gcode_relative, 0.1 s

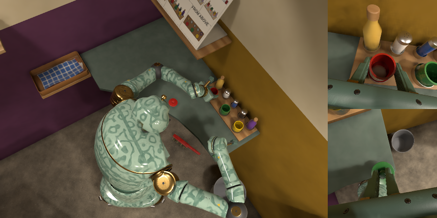R 450 -206 61, 24 0 -97, 2 -100 0, 15. L 623 103 60, 72 -1 -69, -2 -100 0, 51. Base. Camera -15 -384 1451, 22 34 -91, 88 -47 3

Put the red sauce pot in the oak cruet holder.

T1 G91 G1 X0.0 Y0.0 Z0.0 A0.0 B0.0 C0.0 S0.1
T2 G91 G1 X-0.1 Y0.0 Z-1.6 A0.0 B0.0 C0.0 S45.2
